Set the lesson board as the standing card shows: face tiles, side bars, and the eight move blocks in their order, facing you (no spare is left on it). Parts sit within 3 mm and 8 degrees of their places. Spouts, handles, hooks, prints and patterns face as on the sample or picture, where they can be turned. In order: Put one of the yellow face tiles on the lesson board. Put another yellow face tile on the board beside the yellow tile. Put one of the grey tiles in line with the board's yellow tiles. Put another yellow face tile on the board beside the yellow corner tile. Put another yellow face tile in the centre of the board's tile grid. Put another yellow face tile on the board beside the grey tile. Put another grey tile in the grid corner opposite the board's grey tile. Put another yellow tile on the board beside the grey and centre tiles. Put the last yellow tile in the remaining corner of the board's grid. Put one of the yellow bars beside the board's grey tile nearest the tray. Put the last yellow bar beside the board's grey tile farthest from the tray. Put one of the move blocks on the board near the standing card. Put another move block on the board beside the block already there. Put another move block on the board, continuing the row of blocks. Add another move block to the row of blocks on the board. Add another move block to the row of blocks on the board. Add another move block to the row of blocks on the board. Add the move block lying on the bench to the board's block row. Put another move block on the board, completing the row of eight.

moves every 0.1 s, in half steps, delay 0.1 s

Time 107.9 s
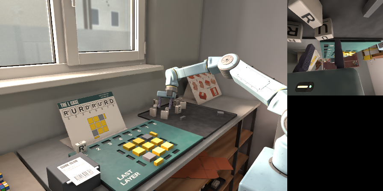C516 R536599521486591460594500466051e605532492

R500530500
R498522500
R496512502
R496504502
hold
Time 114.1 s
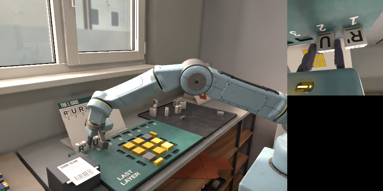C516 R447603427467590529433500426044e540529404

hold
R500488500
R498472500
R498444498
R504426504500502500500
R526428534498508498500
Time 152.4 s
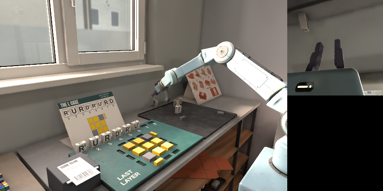C516 R515588562450568554426499433029e591519479

R518528605506550502500
R509536585506538502500
R499538558504524500500
R494530534502514498500
R493526518
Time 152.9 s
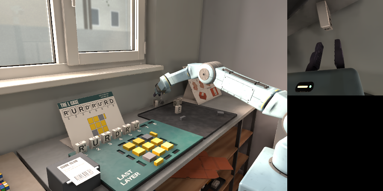C516 R517596582468565569409500459029e578541481

R496512506
R498506502
hold
hold
R502512502500504500500
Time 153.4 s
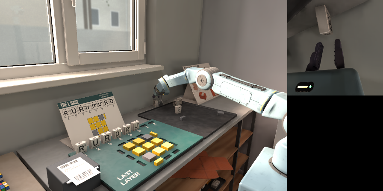C516 R517598583469565569409500459029e577545482

R502524502498508500500
R500532500
R498526500
R502518502
R504512502
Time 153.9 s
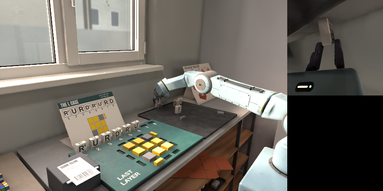C516 R517605583471566570407500462029e576550482

hold
hold
R500500500
R500500500500500500471
hold
hold
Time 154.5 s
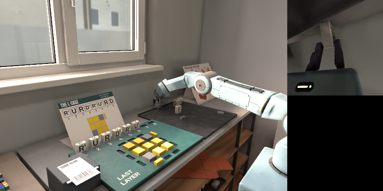C516 R517605583471566570407500462021e576550482

hold
hold
hold
hold
hold
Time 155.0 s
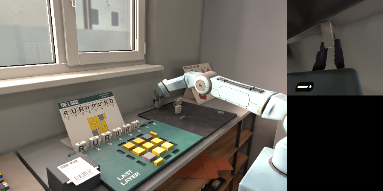C516 R517605583471566570407500462018e576550482

R500488500
R500474498
R497462486500492500500
R494460472500482500500
R490464457500474502500
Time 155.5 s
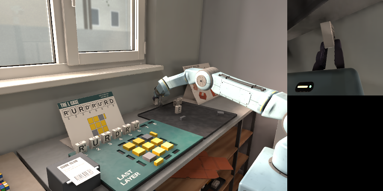C516 R517598580467565568410500456018e578540481

R487476447500468500500
R485484441500466500500
R485488439500464500500
R487492439500462500500
R485494439498462500500
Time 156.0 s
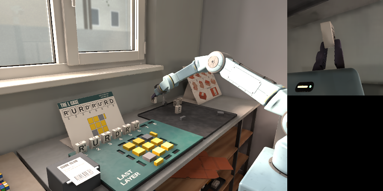C516 R513593565447565554428500430018e591525483

R484494425498456502500
R483498413500448502500
R481498405500442502500
R479500401498440500500e584546545
R482500397498438500500e570556540
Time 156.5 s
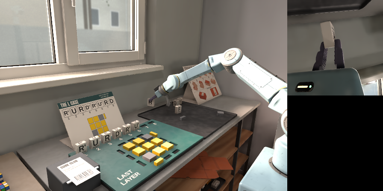C516 R508592540428565523469499405018e612527492

R486500399500438502500
R486500399500440502500
R486502397498440500500
R486504397498440500500
R488508397498438500500
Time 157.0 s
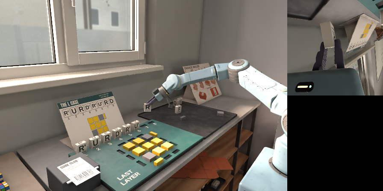C516 R504592512426565480526500403018e618540498

R490510397498438500500
R489512401498440500500
R491514413498448500500
R494518432498458498500
R496520456498474498500
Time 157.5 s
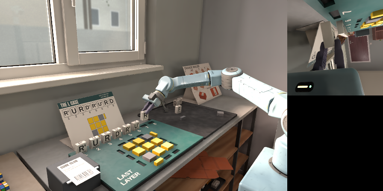C516 R502594487445564446570499428018e609548498

R497520478500486500500
R500512492
R500504498
hold
hold
R500506500
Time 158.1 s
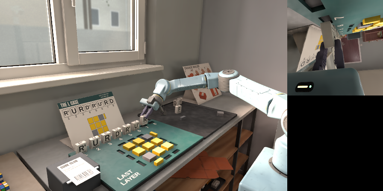C516 R502597484449564443574499433018e607550497

R498510500500498498500
R498514500
R500516500
R500514500
R500510500
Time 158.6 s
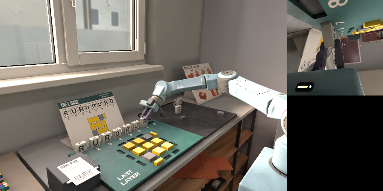C516 R502600485450565442575499434018e606552497

hold
hold
R500502500500500500510
R500502500500500500505
hold
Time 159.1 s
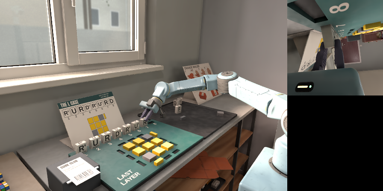C516 R501601484450564442575499434023e606552497

R500500500
hold
hold
R500498500
R500486498
R502470500500502500500
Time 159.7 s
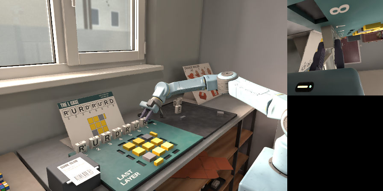C516 R501600484450564442575499434023e606551497

R507448510502508498500e518468499
R515434527502516498500
R531448562504534496500
R547474593506552492500
R554490607507560490500
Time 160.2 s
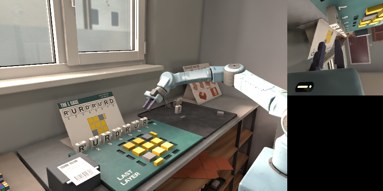C516 R506588494441567455560499420023e613542497

R556496609505562490506
R556500607503562490500
R558498609503562488500
R556500607503562488500
R558502609501562488500e501452478
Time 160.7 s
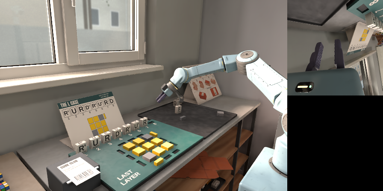C516 R523587527435576500500499400029e627523493

R558502605499560488500e489464481
R560502608497562488500
R560502604497562490500
R562506606497562490500
R562512606495562490500
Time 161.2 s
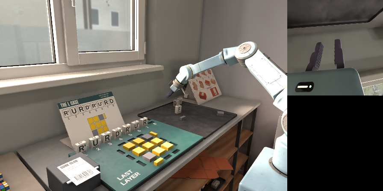C516 R538588553449582528450499414029e623517489

R558518601493560490500
R553526589492554492500
R540534568494544494500
R526536541496528496500
R511532521498512498500
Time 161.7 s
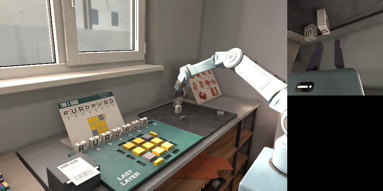C516 R552595578474587542414500448029e610526491

R504518506
R498508500500502500500
hold
hold
R500512500
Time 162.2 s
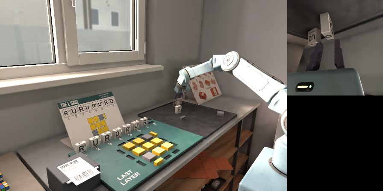C516 R553598578475587543413500450029e609528492

R500526502
R500534502
R500530500
R502520500
R504512502
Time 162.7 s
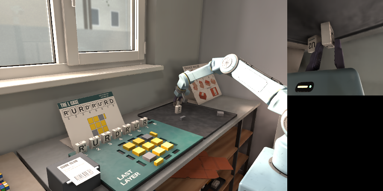C516 R553604578475587543413500450029e609531493

hold
hold
R500500500500500498471
hold
R500500500500500500500
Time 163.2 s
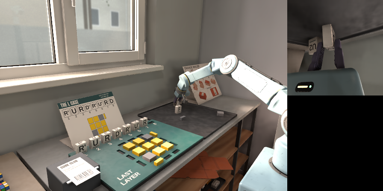C516 R553605579476587543413500450019e609532493

hold
hold
hold
hold
hold
R500488500
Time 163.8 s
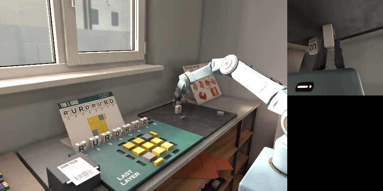C516 R553605579475587543413500450018e609532493

R498474496500498500500
R489460481500488500500
R478454463500474500500
R464462436500458500500e537460492
R455476417500446500500
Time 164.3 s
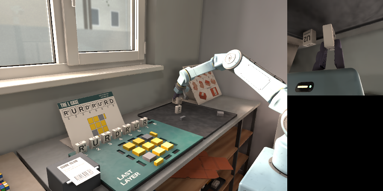C516 R549596571468587538424500435018e613524491

R449486411500440500500
R449492409498440500500
R451496409498440502500
R451498407498440502500
R451500407500440500500
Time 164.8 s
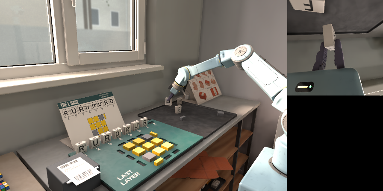C516 R537593548453587517466500406018e620520490

R451502407500440500500
R453502407498440500500
R455502407498440500500
R455502407500440500500e481526509
R457504411500442500500e474526507
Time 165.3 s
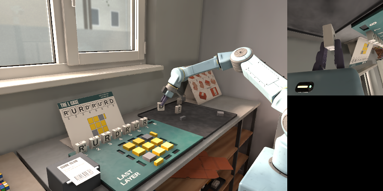C516 R523593520452587486527500404018e618525492

R455506409498440500500
R455508409498442500500
R464512424500450502500
R471514440500460502500
R482516463500474500500
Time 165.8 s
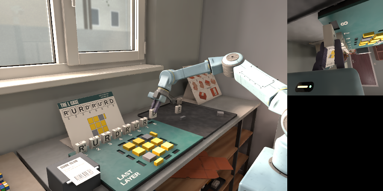C516 R513596498464586465570500428018e607531492

R489518479500486500500
R498512494
hold
hold
R502504500498500498500
R502508500498500496500
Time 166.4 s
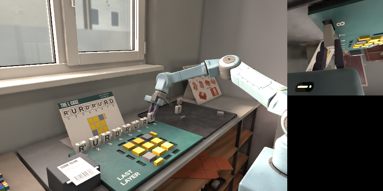C516 R511599496466586462574500433018e605532492

R500512502
R500514502
R500514502
R500510500
hold
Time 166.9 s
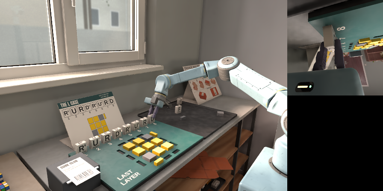C516 R512602496468587462574498433018e604534492

hold
R500502500500500500510
R500502500500500500505
hold
hold
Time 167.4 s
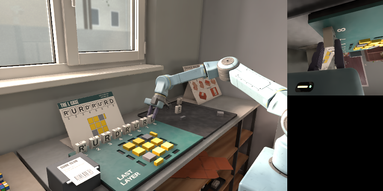C516 R512602496468587462574498433023e604535492

hold
hold
R502490498
R502478498
R502458498
R502442498
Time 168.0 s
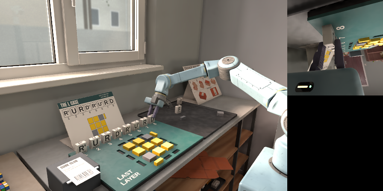C516 R512599495468587462574498433023e605532492

R508424492e513460489
R515418485500500500540e523454487
R530422472500500500540
R542434460498500498540
R544452460498500500540
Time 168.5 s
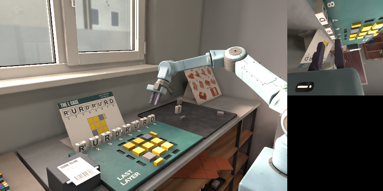C516 R517579491468587462574498433035e613517487

R538468464500500500531
R528480473
R517488483
R508496494
R502498498
